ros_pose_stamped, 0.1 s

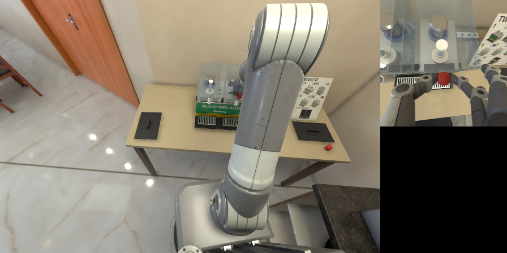R 633 -242 282, 42 -22 -88, -31 -95 8, 23, tips 0 -25 174, 30 94 176, 0 22 177, -30 96 176. Base. Camera 11 146 921, 56 -8 -82, -15 -99 0
pose: {position: {x: 0.6328, y: -0.2416, z: 0.2818}, orientation: {x: 0.959, y: -0.145, z: 0.233, w: 0.079}}
gripper: {position: 0.0229}
thumb: {thumb_x: 0.0000, thumb_y: -0.0246, thumb_z: 0.1742}
index: {index_x: 0.0303, index_y: 0.0940, index_z: 0.1759}
middle: {middle_x: 0.0000, middle_y: 0.0216, middle_z: 0.1775}
ring: {ring_x: -0.0303, ring_y: 0.0963, ring_z: 0.1760}
base: {forward: 0.0000, left: 0.0000, turn_left: 0.000}

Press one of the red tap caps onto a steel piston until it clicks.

pose: {position: {x: 0.6328, y: -0.2417, z: 0.2737}, orientation: {x: 0.957, y: -0.153, z: 0.232, w: 0.084}}
gripper: {position: 0.0081}
thumb: {thumb_x: 0.0000, thumb_y: -0.0021, thumb_z: 0.1653}
index: {index_x: 0.0303, index_y: 0.0941, index_z: 0.1758}
middle: {middle_x: 0.0000, middle_y: -0.0162, middle_z: 0.1588}
ring: {ring_x: -0.0303, ring_y: 0.0959, ring_z: 0.1761}
base: {forward: -0.0002, left: 0.0000, turn_left: 0.000}
